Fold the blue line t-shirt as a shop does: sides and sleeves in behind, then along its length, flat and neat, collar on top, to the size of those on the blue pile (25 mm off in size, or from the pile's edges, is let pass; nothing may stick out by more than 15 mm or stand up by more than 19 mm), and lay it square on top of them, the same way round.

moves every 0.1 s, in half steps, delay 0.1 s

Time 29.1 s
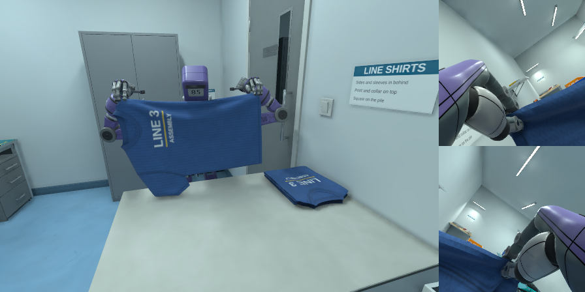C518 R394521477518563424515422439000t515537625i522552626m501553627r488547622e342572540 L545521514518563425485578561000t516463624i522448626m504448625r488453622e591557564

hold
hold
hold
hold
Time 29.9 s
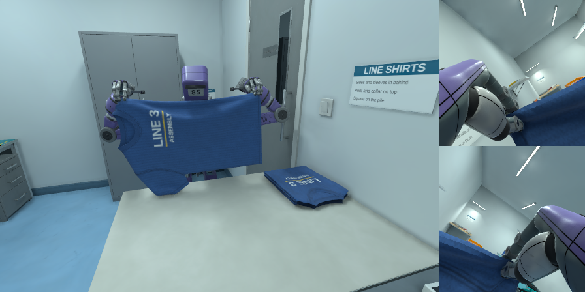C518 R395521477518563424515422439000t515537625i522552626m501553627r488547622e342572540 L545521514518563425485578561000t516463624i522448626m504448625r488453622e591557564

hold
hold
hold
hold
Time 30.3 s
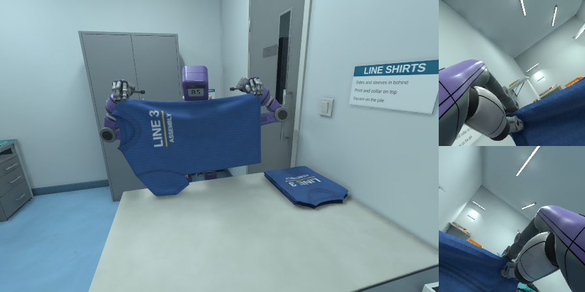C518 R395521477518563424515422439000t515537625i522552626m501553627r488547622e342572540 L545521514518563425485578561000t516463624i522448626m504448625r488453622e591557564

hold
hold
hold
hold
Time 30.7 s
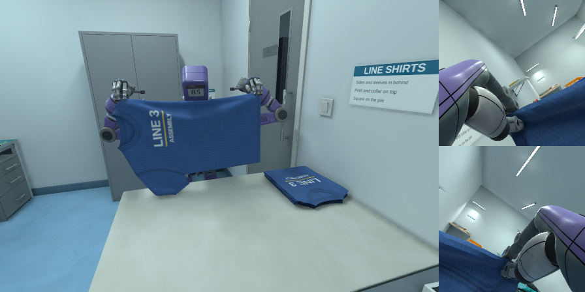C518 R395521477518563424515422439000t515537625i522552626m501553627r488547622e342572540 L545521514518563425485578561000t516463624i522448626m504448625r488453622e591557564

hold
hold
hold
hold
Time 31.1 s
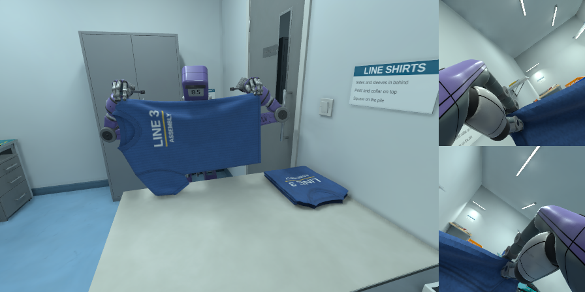C518 R395521477518563424515422439000t515537625i522552626m501553627r488547622e342572540 L545521514518563425485578561000t516463624i522448626m504448625r488453622e591557564

hold
hold
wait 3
R500500498 L500500498
R502502491502500501500 L502502491502500501500
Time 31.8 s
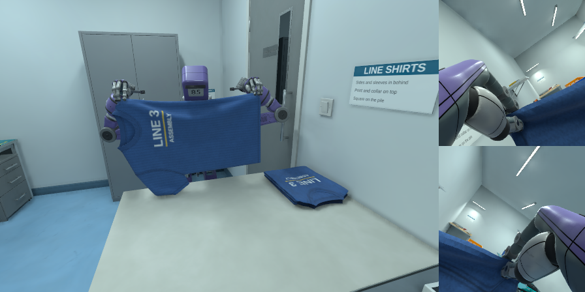C518 R395521477518563424515422439000t515537625i522552626m501553627r488547622e342572540 L545521514518563425485578561000t516463624i522448626m504448625r488453622e591557564

R504504483504500501500 L504504483504500501500
R505504478506500501500 L504506476506500501500
R504506476507500502500 L506506476506500501500
R504506474507500502500 L506506476507500502500
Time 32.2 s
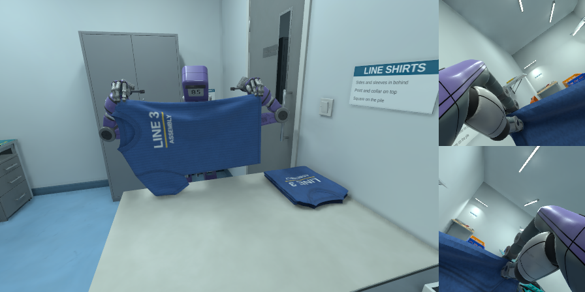C518 R395522473518566427516425436000t515537625i522552626m501553627r488547622e342570538 L546522510518566427485575564000t516463624i522448626m504448625r488453622e591557563

R505508472507500502500 L506508474509500502500
R507510469509500502500 L505508470509500502500
R506512468509500502500 L506510468509500502500
R506512468509500502500 L506512468507500502500
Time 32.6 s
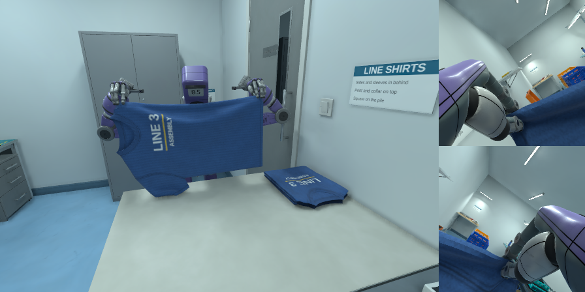C518 R396524468517570431517429432000t515537625i522552626m501553627r488547622e342568534 L547524505517570431484571569000t516463624i522448626m504448625r488453622e592556561

R506512468509500502500 L506514466509500502500
R506516466509500502500 L506516466509500502500
R507518463509500502500 L507518463509500502500
R507518461511500503500 L509518463509500502500
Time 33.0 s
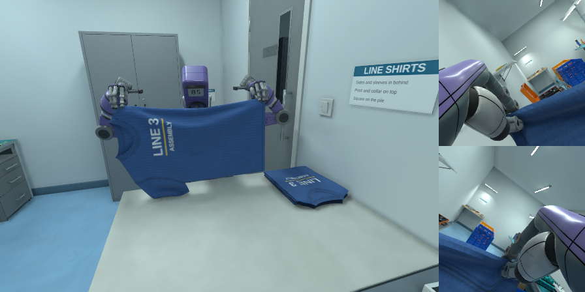C518 R398527461516575436518434427000t515537625i522552626m501553627r488547622e342566530 L548527497515575436483566573000t516463624i522448626m504448625r488453622e592557558

R507518461511500503500 L509520461511500502500
R507522459511500503500 L508522459511500503500
R508524459511500502500 L507522459511500503500
R508524459511500502500 L507524459511500503500
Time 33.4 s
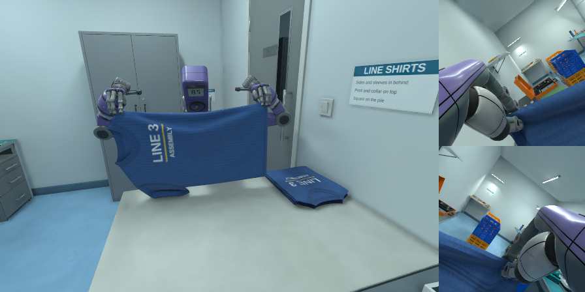C518 R400533451514581443519441421000t515537625i522552626m501553627r488547622e343563523 L550533488513581443481559579000t516463624i522448626m504448625r488453622e592558555

R508526459511500503500 L508526457511498502500
R508528457509502504500 L510528456511500502500
R508530455509502504500 L510530456511500502500
R509532454509500502500 L509532454509500502500e500506490
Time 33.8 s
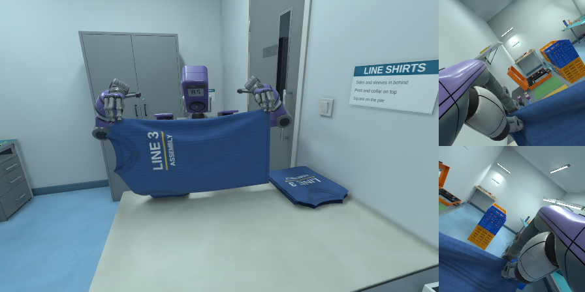C518 R401539442512586450520448417000t515537625i522552626m501553627r488547622e344562516 L552539479512586450480552583000t516463624i522448626m504448626r488453622e592559550

R509536454509500502500 L509536454509500502500e500506492
R509542454509500502500 L509540454509500502500e500508492
R509546453509500502500 L509546453509500502500
R509548453509500502500 L509550453509500502500
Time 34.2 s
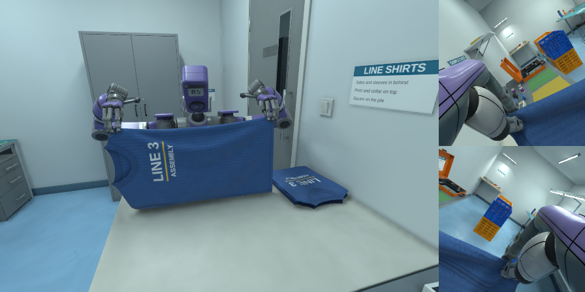C518 R403546434511589455521454414000t515537625i522552626m501553627r488547622e345562512 L553546470511589455479546586000t516463624i522448626m504448626r488453622e592560549

R509552453509500502500 L509552453509500502500
R509554451511500503500 L511554452509500504500
R509554451511500503500 L511554452509500504500
R510554450509500502500 L509554451509500502500
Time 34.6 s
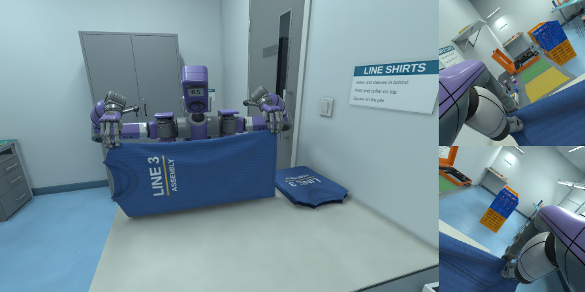C518 R405558424509592462522461411000t515537625i522552626m501552626r488547622e347563507 L555558460509592462478540589000t516463624i522448626m504448626r488453622e592563546

R510556450509500502500e512504474 L509554451509500502500e500510484
R509556453509500502500 L510554450511500502500e495512472
R509552453509502502500 L511552452509500502500
R510552450507502502500e518510465 L509554451507498502500
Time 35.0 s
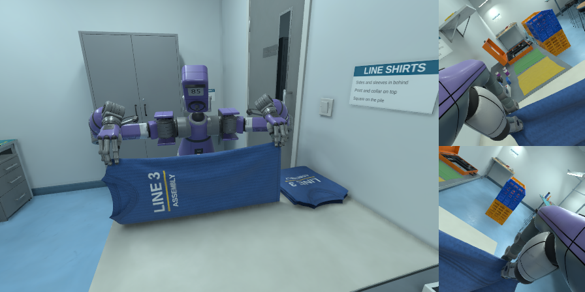C518 R407571412508595469522468408000t515537625i522552626m501552626r488547622e351566498 L557571449507595469478531592000t516463624i522448626m504448626r488453622e591567539

R510550450504504501500e516504471 L510550450504498501500
R509550451504506501500 L509552453504498501500
R509552453504506501500 L509550453
R509554451504504501500 L510552450504498501500
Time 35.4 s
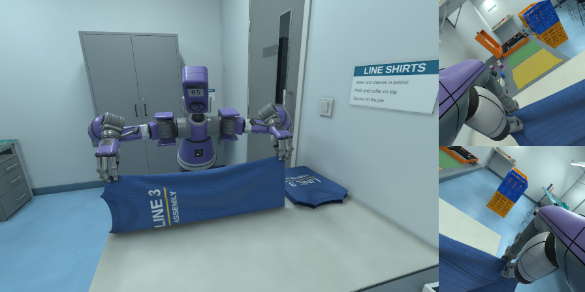C518 R409582402506596473519472406000t515537625i522552626m501552626r488547622e355568492 L559582438507596473476528593000t516463624i522448626m504448626r488453622e590572533

R509552451502506501500 L510552450
R509550453502506501500 L509550453502498501500
R509550454504506501500 L509550453502498501500
R509548454 L509548454504498501500
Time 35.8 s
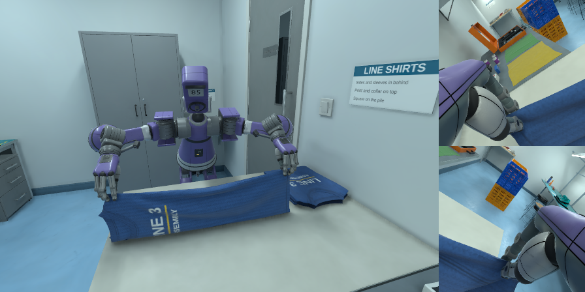C518 R411592393504597475516475405000t515537625i522552626m501552626r488547622e359570486 L561592429506597475475525593000t516463624i522448626m504448626r488453622e588575528

R508544455502504501500 L508546457
R508544457504506501500 L508544457504500499500e485512471
R508540459504506501500 L508540459504498501500e485508471
R507538461502506500500 L507536461e485508473
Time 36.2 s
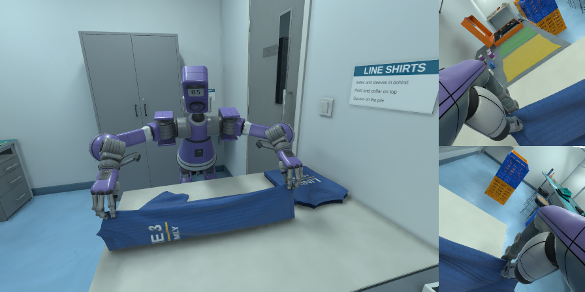C518 R413602382503598479513478403000t515537625i522552626m501552626r488547622e367574478 L563603419506598479474522594000t516463624i522448626m504448626r488453622e584579520

R506536466502504500500 L508536465
R506532468500504500500 L506532466500500500500
R506530468 L506530468
R506530468498504500500 L507530469500498500500
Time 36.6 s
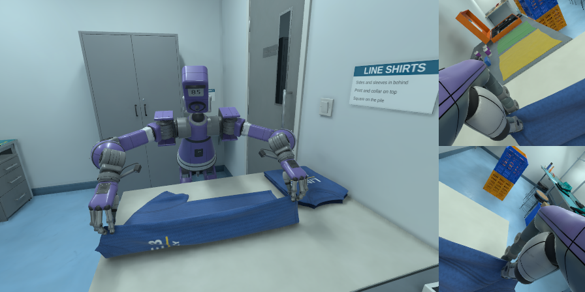C518 R415610375502598479510479403000t515537625i522552626m501552626r488547622e373576473 L565610412505598480473521594000t516463624i522448626m504448626r488453622e581581515

R505528470 L505528470
R505526472500502500500 L505526472
R505526472500502500500 L505526472
R506524474500504500500 L504524474
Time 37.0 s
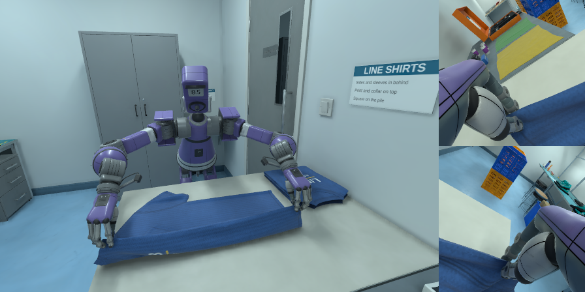C518 R416615370502598479508479403000t515537625i522552626m501552626r488547622e378578471 L566615406505598480473521594000t516463624i522448626m504448626r488453622e578583511

R504522476 L504522476500498500500
R505520478498504500500 L505520478
R503520479 L505520478
R503518481500502500500 L503518479
